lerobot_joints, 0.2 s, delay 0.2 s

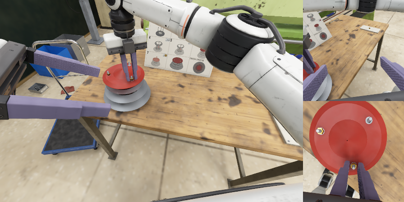R joints 96 -4 -82 46 89 -99 -143, 557 20 157, 0 0 -100, 24 -97 0, 20. L joints 45 39 -6 135 -80 90 4, 349 79 298, 21 -83 -52, -95 -29 8, 128. Torso joints 370. Base. Camera 147 -10 475, 64 -8 -76, -13 -99 0
{"right_j1.pos": 95.8, "right_j2.pos": -4.4, "right_j3.pos": -82.2, "right_j4.pos": 46.2, "right_j5.pos": 89.2, "right_j6.pos": -99.4, "right_j7.pos": -143.2, "right_grip.pos": 16, "left_j1.pos": 44.6, "left_j2.pos": 38.7, "left_j3.pos": -5.6, "left_j4.pos": 135.1, "left_j5.pos": -80.2, "left_j6.pos": 90.4, "left_j7.pos": 4.3, "left_grip.pos": 100, "t1.pos": 369.7, "forward.pos": 0.0, "left.pos": 0.0, "turn_left.pos": 0.0}

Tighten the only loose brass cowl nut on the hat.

{"right_j1.pos": 95.7, "right_j2.pos": -4.4, "right_j3.pos": -82.2, "right_j4.pos": 46.2, "right_j5.pos": 89.2, "right_j6.pos": -99.3, "right_j7.pos": -143.1, "right_grip.pos": 7, "left_j1.pos": 44.6, "left_j2.pos": 38.7, "left_j3.pos": -5.6, "left_j4.pos": 135.1, "left_j5.pos": -80.2, "left_j6.pos": 90.4, "left_j7.pos": 4.3, "left_grip.pos": 100, "t1.pos": 369.7, "forward.pos": 0.0, "left.pos": 0.0, "turn_left.pos": 0.0}
